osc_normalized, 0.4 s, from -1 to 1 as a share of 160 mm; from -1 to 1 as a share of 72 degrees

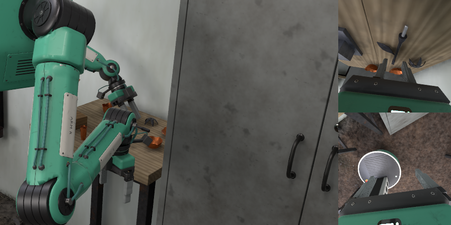R 248 -246 54, 0 0 -100, 0 -100 0, 110. L 623 179 38, 19 -62 -76, 96 29 0, 39. Camera -494 -1278 819, 62 69 -38, 77 -63 10

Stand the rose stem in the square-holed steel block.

[0.000, 0.000, 0.000, 0.000, 0.000, 0.000, -1.00, 0.011, -0.038, -0.045, 0.003, 0.002, 0.000, 0.45]
